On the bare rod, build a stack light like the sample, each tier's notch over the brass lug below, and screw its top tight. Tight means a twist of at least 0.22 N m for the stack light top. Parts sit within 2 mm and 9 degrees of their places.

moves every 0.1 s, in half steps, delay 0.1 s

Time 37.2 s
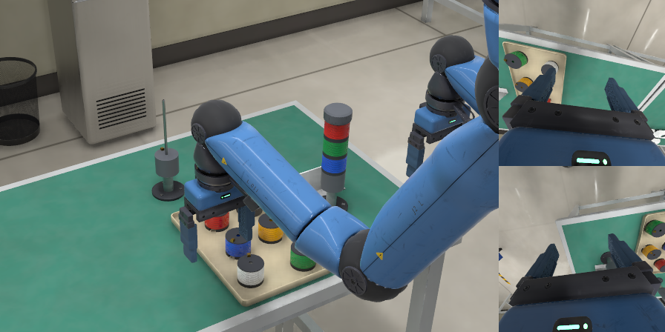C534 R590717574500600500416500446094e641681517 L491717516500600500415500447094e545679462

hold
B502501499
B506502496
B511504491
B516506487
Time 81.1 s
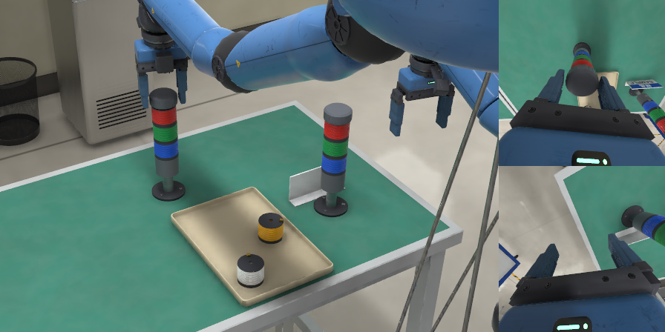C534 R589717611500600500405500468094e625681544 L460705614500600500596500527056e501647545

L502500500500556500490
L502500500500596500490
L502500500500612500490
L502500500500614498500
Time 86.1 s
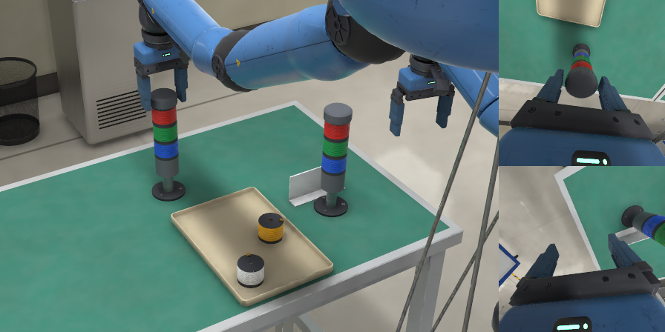C534 R589717611500600500405500468094e625681544 L460705614500600500420500440066e501646545

L500498500500386500500
L500498500500386500500
L500500500500386500500
L500500498502384500500
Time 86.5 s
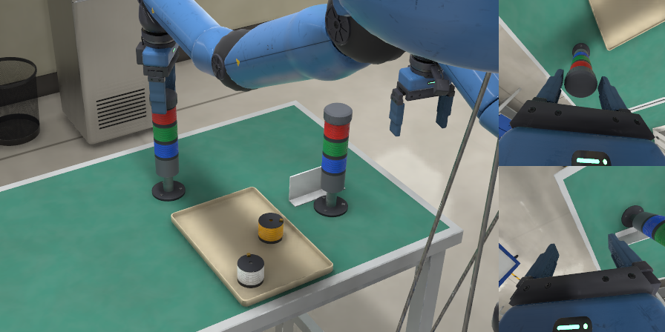C534 R589717611500600500405500468094e625681544 L460705614500600499507499400066e500646545

L500500500502384500500
L500500500500386500500
L500498500500386500500
L502498500500386500500
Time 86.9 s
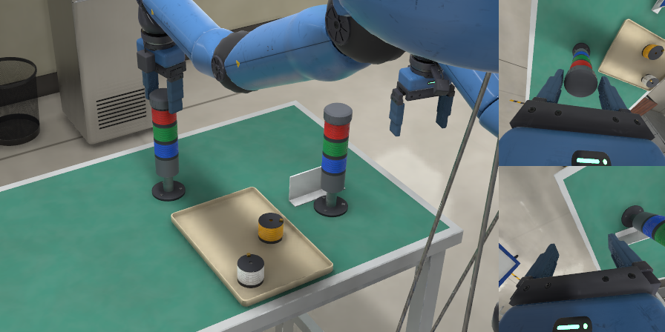C534 R589717611500600500405500468094e625681544 L460705614500600500582500442066e501647545

L500498500500386500500
L500498500500392500460
L500500500500428500460
L500500500500472500460
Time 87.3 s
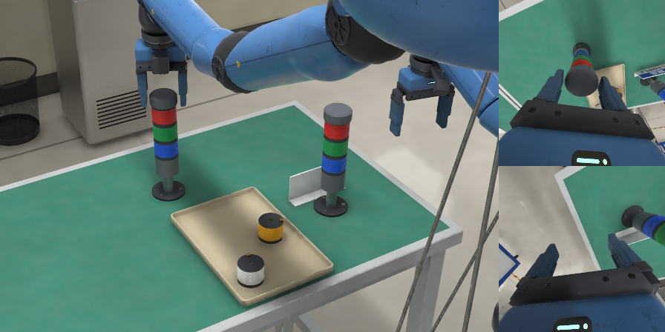C534 R589717611500600500405500468094e625681544 L460705614500600500598500521066e501647545

L500498500500496500500
L500498498500514500460
L502498498500556500490
L502498498500596500490
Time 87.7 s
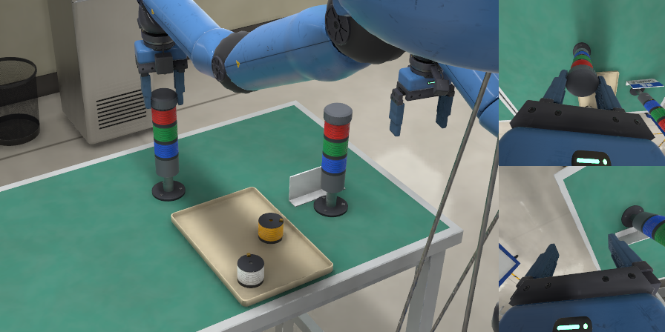C534 R588717611500600500405500468094e625681544 L460705614500600500599500516053e501647544

L502500500500612500490
L502500500500616500500
L504500499500616500500
L504500497500614500500
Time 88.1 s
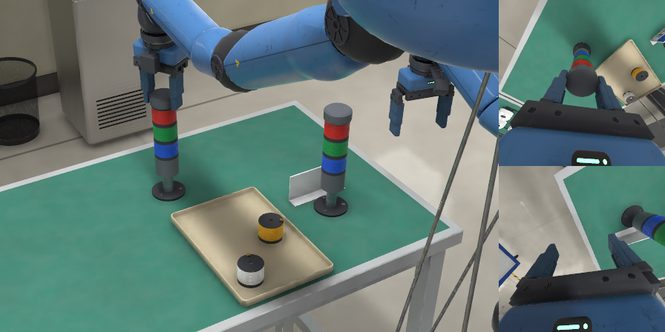C534 R588717611500600500405500468094e625681544 L460705614500600500577500436053e500646545

L504500497500616500500
L506500497500616500500
L506500497500614500500
L505500495500614500500
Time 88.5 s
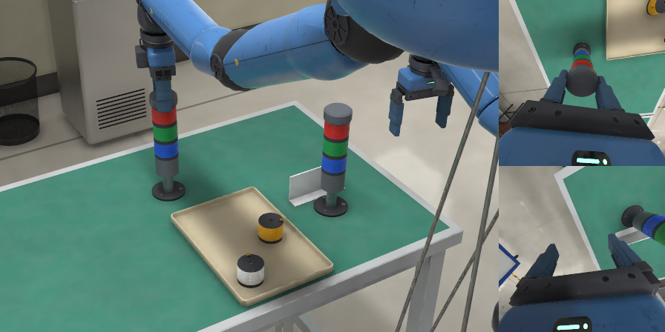C534 R588717611500600500405500468094e625681544 L460705614500600500510500400053e500646545

L505500495500616500500
L505500495500616500500
L505500493500616500500
L505500493500614500500
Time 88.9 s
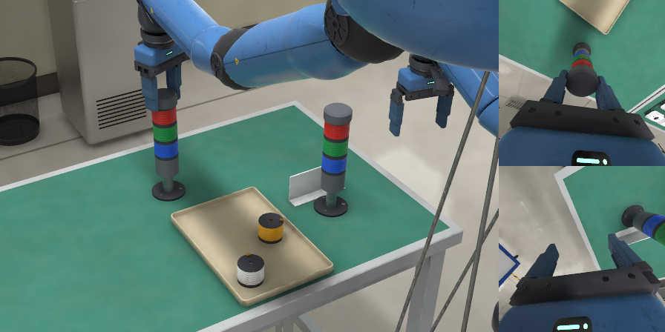C534 R588718611500600500405500468094e625681544 L460705615500600500421500438053e500646545

L505500493500614500500
L505500493498616500500
L503500493498616500500
L502500491498616500500
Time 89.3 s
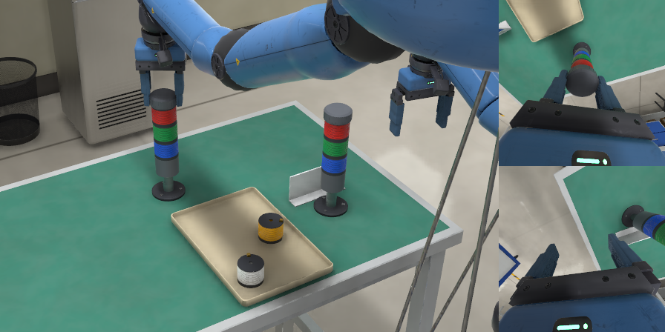C534 R588717611500600500405500468094e625681544 L460705615500600500403500523053e501646545

L501500492500614500500
L501500492500614500500
L501500494500614500500
L499500494500614502500
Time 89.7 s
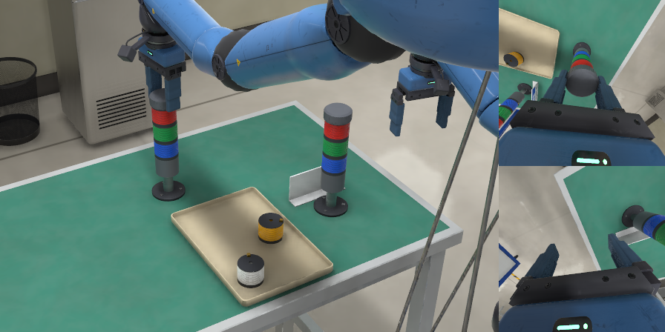C534 R589717611500600500405500468094e625681544 L460705614500600500456500590053e501646545

L499500494500616502500
L499500494500616502500
L499500496500614502500
L499500496500606500514
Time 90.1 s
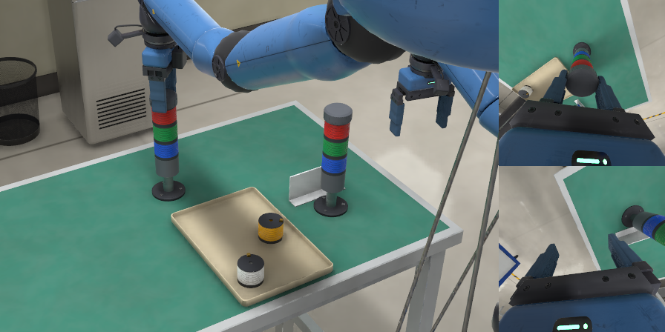C534 R589717611500600500405500468094e625681544 L460705614500600500532500595053e501647545

L499500496500566500513
hold
hold
hold
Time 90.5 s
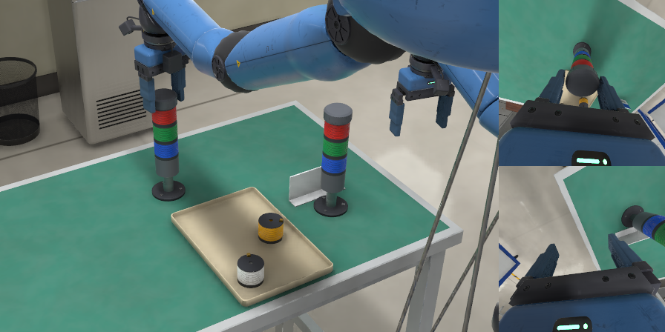C534 R588717611500600500405500468094e625681544 L460705614500600500574500567066e501647544

hold
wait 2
L500498500500452500500
L500498500500402500500
L500498500500386500500
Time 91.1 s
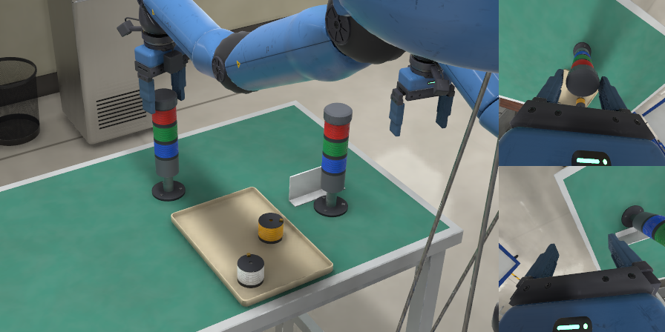C534 R589717611500600500405500468094e625681544 L460705614500600500554500584066e501647545

L500500500500386500500
L500500500500386500500
L500498500500384500500
L500498498500384500500
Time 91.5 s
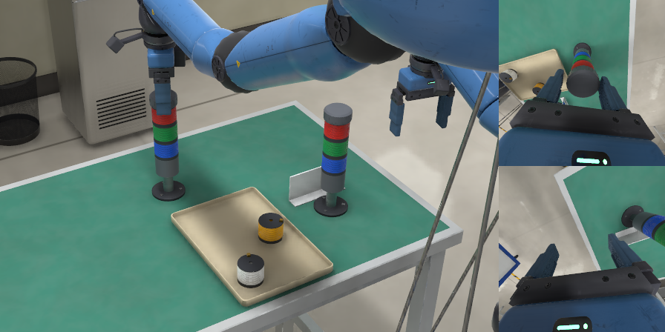C534 R589717611500600500405500468094e625681544 L460705614500600500480500598066e501647545

L500498498500386500500
L500500500500386500500
L502500500500386500500
L502498500500386500500
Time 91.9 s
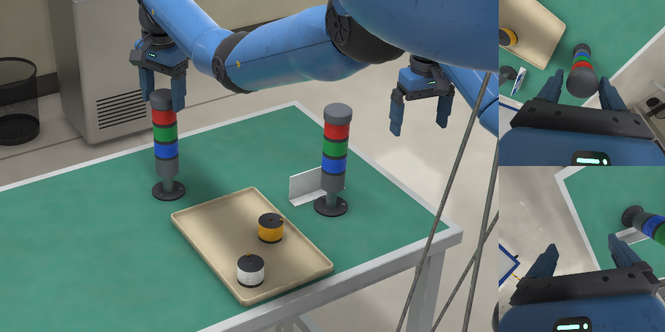C534 R589717611500600500405500468094e625681544 L460705614500600500407500536066e501647545

L500498500500386500500
L500498500500384500500
L500500498500384498500
L500500500500384498500
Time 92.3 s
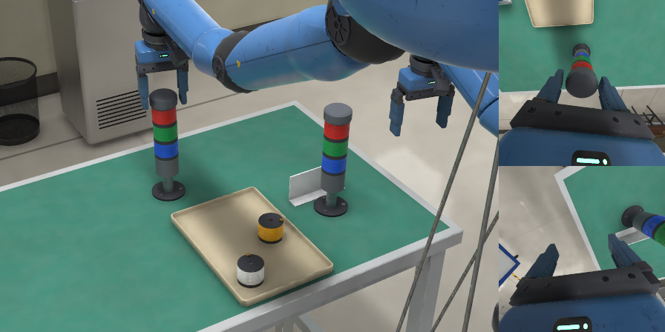C534 R589717611500600500405500468094e625681544 L460705614500600500413500450066e501646545

L500498500500386500500
L502498500500386500500
L502500498500384500500
L500500500500384500500
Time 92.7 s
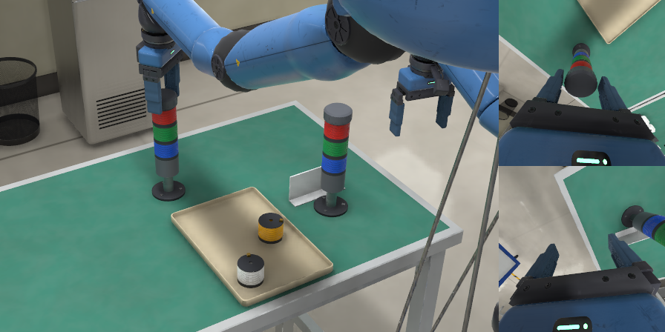C534 R589717611500600500405500468094e625681544 L460705614500600500484500401066e501646545

L500500500500386500500
L500498500500386500500
L500500498500386500500
L500498500500386500500
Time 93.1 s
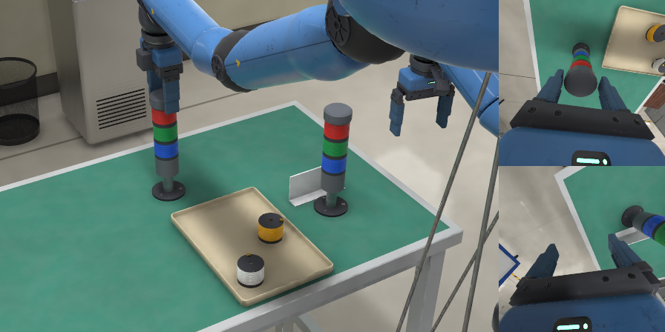C534 R589717611500600500405500468094e625681544 L460705614500600500567500425066e500646545

L500498500500384500500
L500498500500384500500
L500500500500392500460
L500500500500430502460
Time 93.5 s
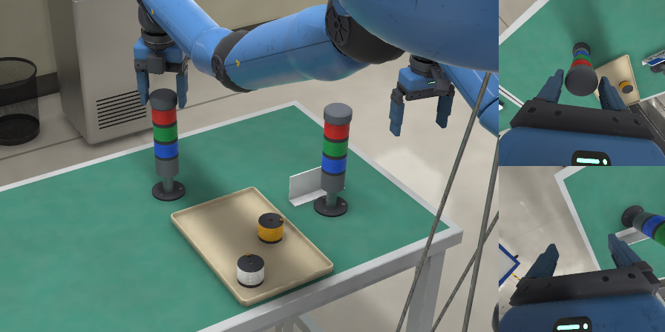C534 R589717611500600500405500468094e625681544 L460705614501600500600500494066e500646545

L500498500500472502460
L502498500500496500500
L502500500500514500460
L502500500500556500490
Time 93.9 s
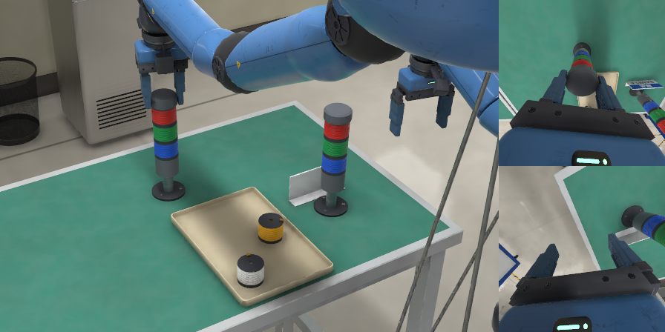C534 R588717611500600500405500468094e625681544 L460705614500600500597500524054e501647544

L502500498500596500490
L502500498500612500490
L502500500500616500500
L504500499500616500500
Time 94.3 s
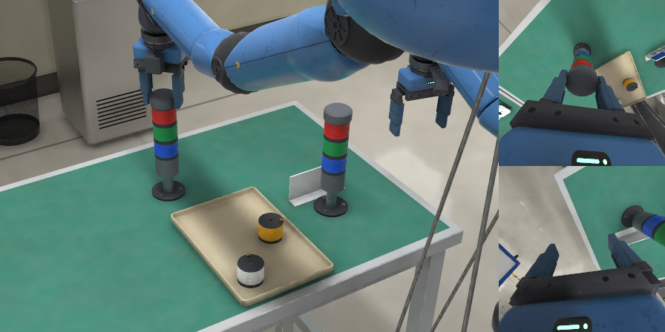C534 R588717611500600500405500468094e625681544 L460705614500600500589500455054e501647544

L504500497500616500500
L504500497500616500500
L506500497500616500500
L506500497498616500500
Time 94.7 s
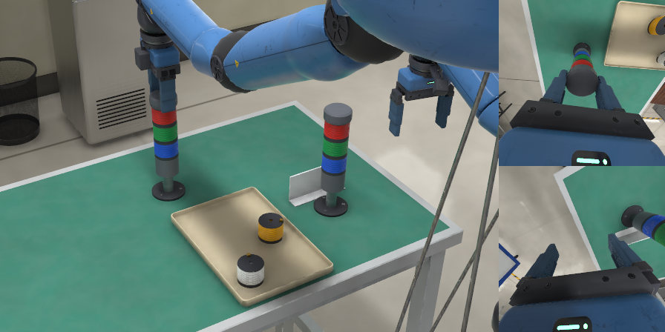C534 R588717611500600500405500468094e625681544 L460705614500600500521500402054e500646545

L505500495498616500500
L505500495500616500500
L505500495498616500500
L505500493498616500500
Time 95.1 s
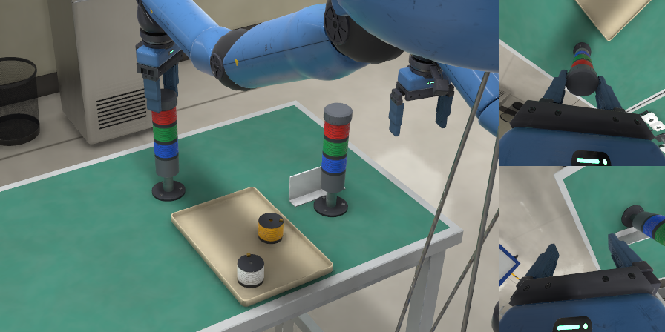C534 R588717611500600500405500468094e625681544 L460705614500600500446500416054e500646545

L505500493498616500500
L505500493498616500500
L505500493498616500500
L502500491500616502500
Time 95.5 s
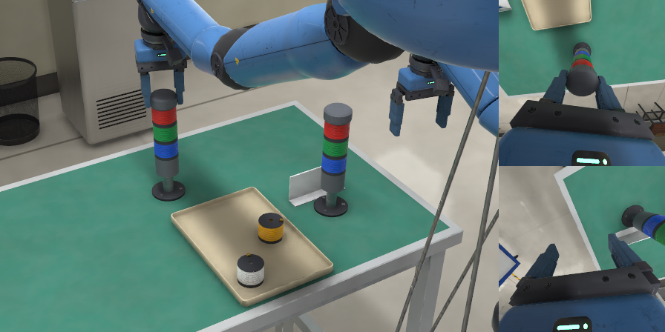C534 R588718611500600500405500468094e625681544 L460705615500600500400500501054e500645545

L502500491500616502500
L501500492498616502500
L501500494498616502500
L501500494500614502500
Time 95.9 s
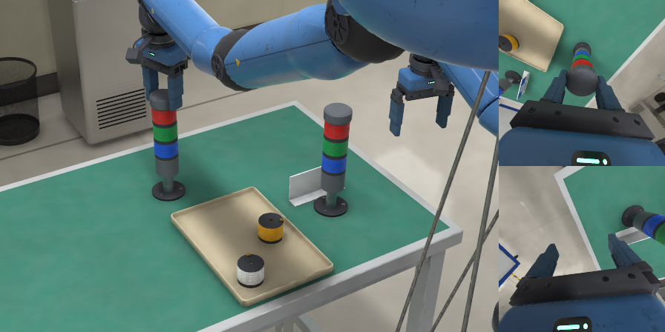C534 R589717611500600500405500468094e625681544 L460705614500600500438500578054e500646545

L499500494500614502500
L499500494500616502500
L499500494500616502500
L499500496502614502500
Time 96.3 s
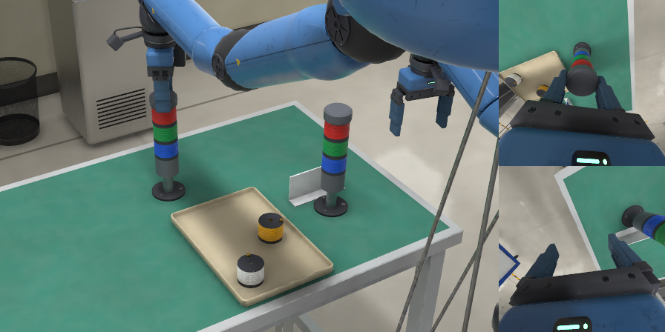C534 R589717611500600500405500468094e625681544 L461705614500600500522500598054e501646545

L499500496502606500514
L499500496500566500512
L500500498502524500500
hold
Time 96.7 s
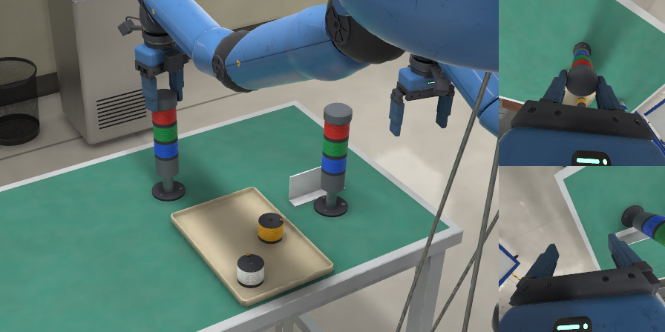C534 R589717611500600500405500468094e625681544 L460705614500600500575500567061e501647544

hold
hold
hold
hold
L500498498500450500500
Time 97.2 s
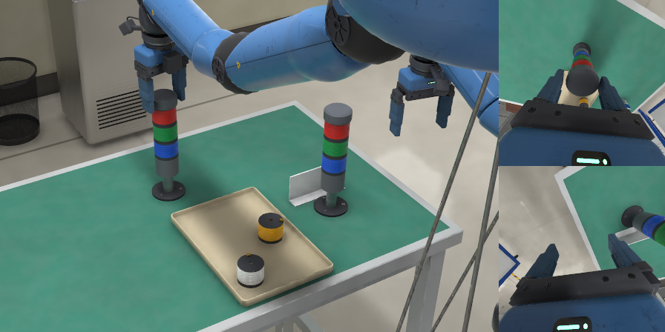C534 R589717611500600500405500468094e625681544 L460705614500600501575499566066e501647544

L500498498500400500500
L500500500500384500500
L500500500498384500500
L500498500498384500500
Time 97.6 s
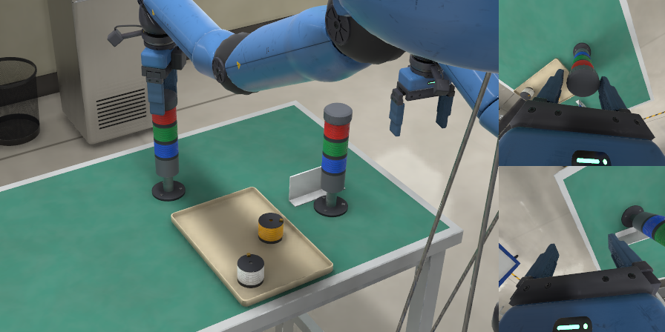C534 R589717611500600500405500468094e625681544 L460705614500600500513500599066e501647544

L500498500500384500500
L502500498500384500500
L502500498500384500500
L500500500500384500500
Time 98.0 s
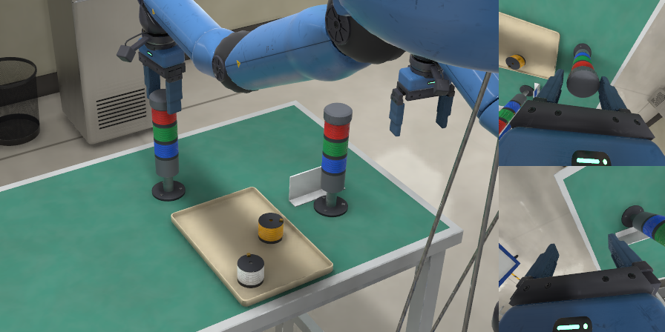C534 R589717611500600500405500468094e625681544 L460705614500600500423500564066e501647545

L500498500500384500500
L500498500500384500500
L500500500500384500500
L500500500500384500500
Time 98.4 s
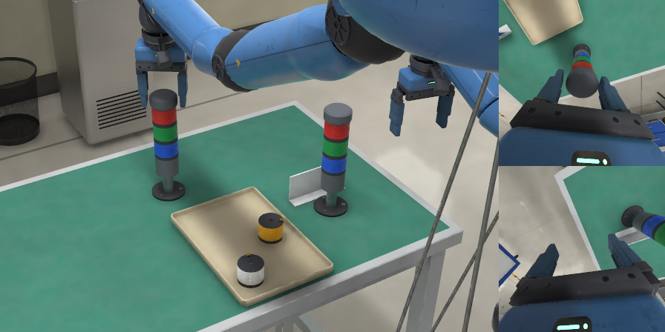C534 R589717611500600500405500468094e625681544 L460705614500600499402500480066e501646545

L502500498500392500460
L502498498500430500460
L500498500500470500460
L500500500500496500460
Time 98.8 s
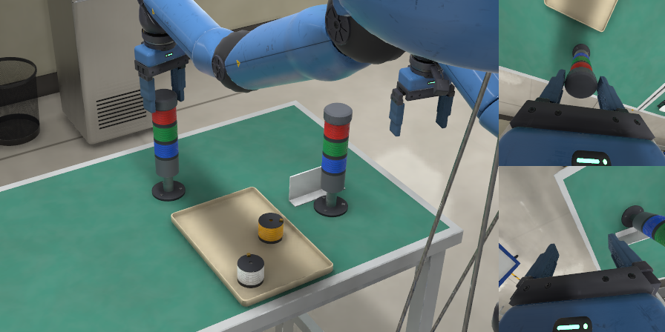C534 R589717611500600500405500468094e625681544 L461705614500600499428500431054e501646545

L498500500500514500490
L498500500500552500490
L498500500500592500490
L498500500500608500500
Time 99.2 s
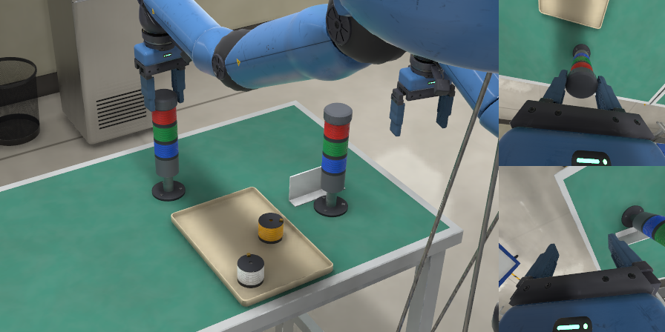C534 R589717611500600500405500468094e625681544 L460705614500600499411500454054e500646545

L500500500500610500500
L500500500500610500500
L502500502500610500500
L502500502500610500500
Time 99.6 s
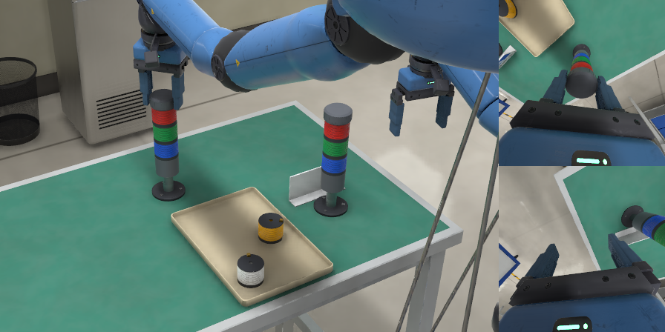C534 R588717611500600500405500468094e625681544 L460705614500600499411500546054e500646545

L504500499500610500500
L504500499500610500500
L506500499500608500500
L508500499500594500500
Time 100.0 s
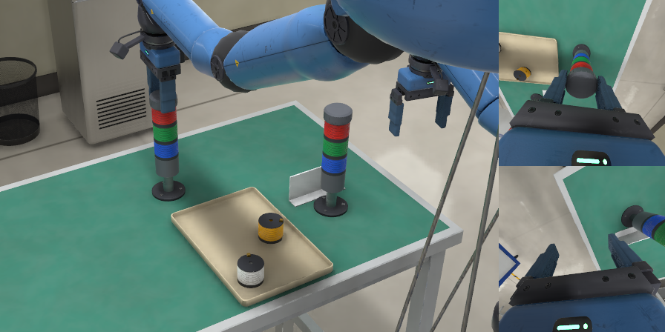C534 R588717611500600500405500468094e625681544 L459705614499600500475500597054e500646545

L508500497500578500500
L508500497500564500500
L507500495500548500500
L507500495500528498500
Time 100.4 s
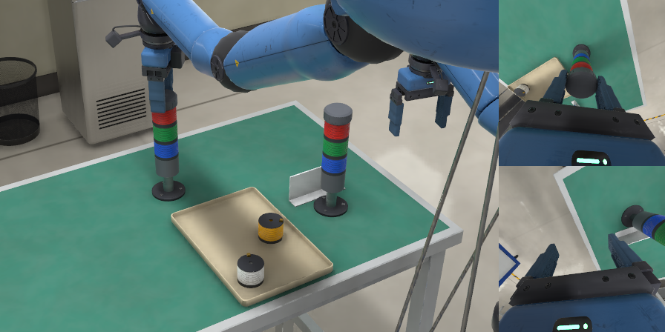C534 R588717611500600500405500468094e625681544 L459705614499600500523500597054e501646545

hold
hold
L502496498500500500500
hold
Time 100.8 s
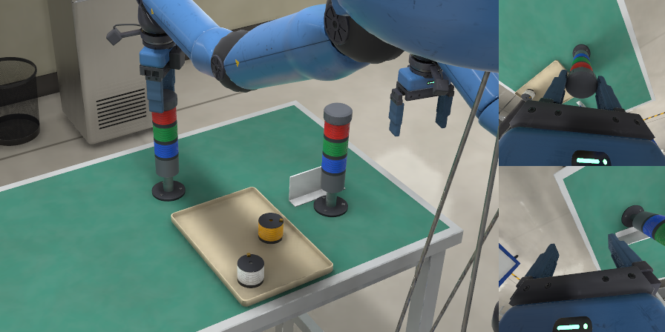C534 R588717611500600500405500468094e625681544 L459705614499600500526500597054e501646545

hold
hold
L502498498
hold
hold
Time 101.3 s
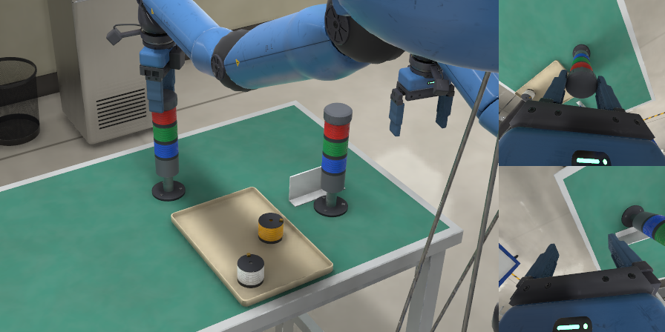C534 R589717611500600500405500468094e625681544 L459705614499600501526500597054e500646545

hold
L502498498500500500530
L504498497
L505498495500502498500
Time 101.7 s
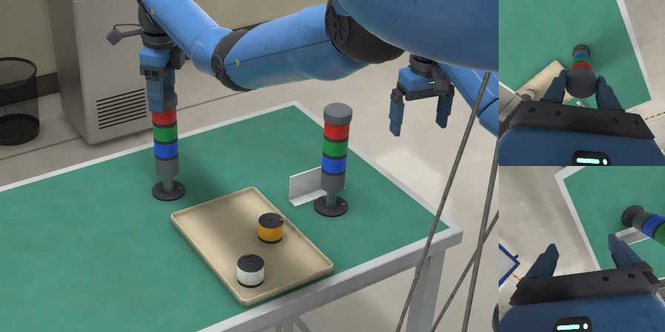C534 R588717611500600500405500468094e625681544 L459705614499600501526500597054e500646545

L507498495
hold
hold
hold
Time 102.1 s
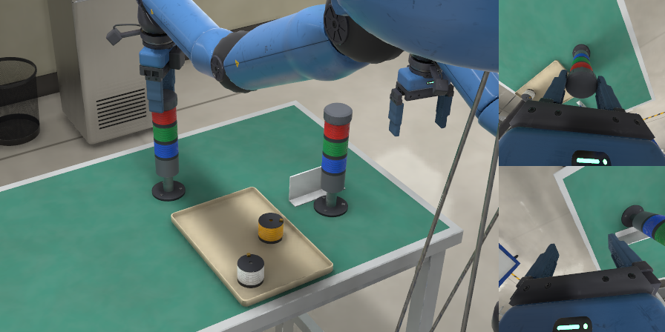C534 R588718611500600500405500468094e625681544 L459705614499600500526500596056e501647545

L504496497
hold
hold
hold
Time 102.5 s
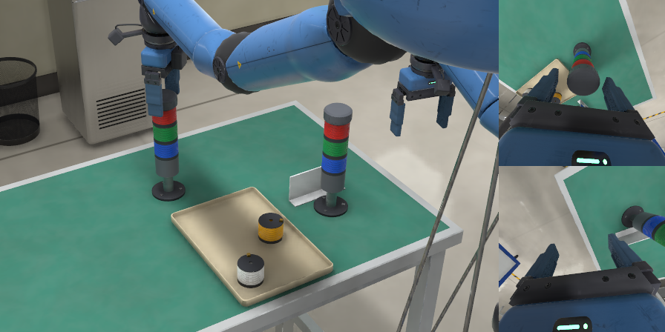C534 R589717611500600500405500468094e625681544 L460705614500600501527500596084e501647544

hold
L500496498
L502482498
L502464498
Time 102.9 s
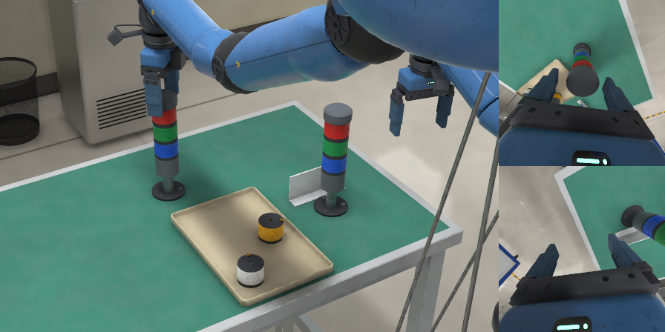C534 R588717611500600500405500468094e625681544 L460705614500600500527500596084e501647544

L503454493500500502500
L507452484501500506500
L515464473502500510500
L521480461503500514500
